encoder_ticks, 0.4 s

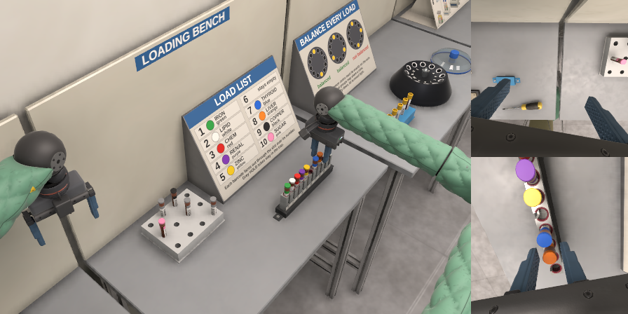R joints 112 77 -104 94 95 -97 -86, 711 -659 113, 0 0 -100, 98 21 0, 32. L joints 122 35 -97 97 -63 98 -117, 733 100 329, 0 0 -100, 0 -100 0, 110. Torso joints 524. Camera 20 192 1142, 57 -43 -70, -60 -80 0
3327,2927,860,3120,3130,948,1073,32,3435,2449,946,3156,1330,3164,711,110,524

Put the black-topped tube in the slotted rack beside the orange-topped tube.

3332,2924,867,3117,3133,937,1073,33,3435,2450,946,3156,1330,3164,711,110,524
